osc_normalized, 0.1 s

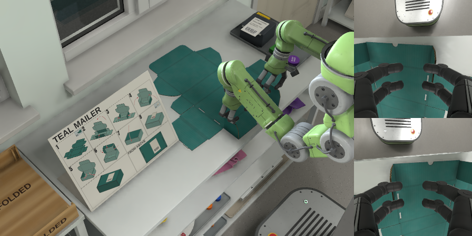R 418 -52 92, 1 26 -97, 3 97 26, 33, tips 18 -25 131, 18 24 131, -18 24 131, -18 -25 131. L 424 121 92, -1 -26 -97, 3 97 -26, 33, tips 18 25 131, 18 -25 130, -18 -25 130, -18 25 131. Base. Camera -204 1071 1370, 46 -46 -76, -71 -70 0

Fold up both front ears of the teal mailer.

[-0.012, -0.057, -0.016, -0.108, -0.007, 0.000, 0.48, 0.000, 0.000, 0.000, 0.000, 0.000, 0.000, 0.000, 0.000, 0.000, 0.000, 0.000, 0.000, -0.008, 0.054, -0.017, 0.108, -0.009, 0.000, 0.47, 0.000, 0.000, 0.000, 0.000, 0.000, 0.000, 0.000, 0.000, 0.000, 0.000, 0.000, 0.000, 0.000, 0.000, 0.000]
